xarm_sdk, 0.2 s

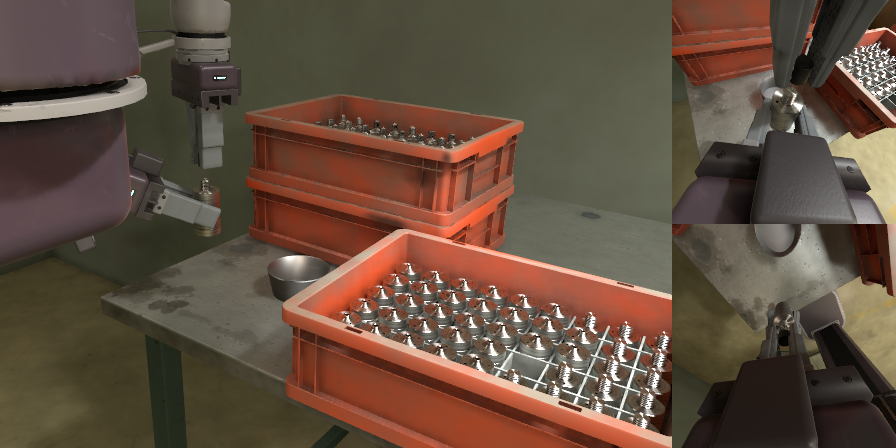R 471 99 230, 0 0 -100, -35 -94 0, 17. L 467 103 154, 76 -49 -44, -54 -84 -1, 35. Camera -93 -479 446, 78 51 -36, 56 -83 3
right.set_servo_cartesian([470.9, 99.4, 230.1, -179.9, 0.1, -20.5])
right.set_gripper_position(155)
left.set_servo_cartesian([467.0, 103.4, 154.4, -179.2, -64.0, -33.6])
left.set_gripper_position(314)

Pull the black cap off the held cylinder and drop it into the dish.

right.set_servo_cartesian([479.8, 94.0, 228.6, -179.5, 0.1, -21.5])
right.set_gripper_position(4)
left.set_servo_cartesian([466.9, 103.4, 154.7, -179.2, -64.1, -33.6])
left.set_gripper_position(224)
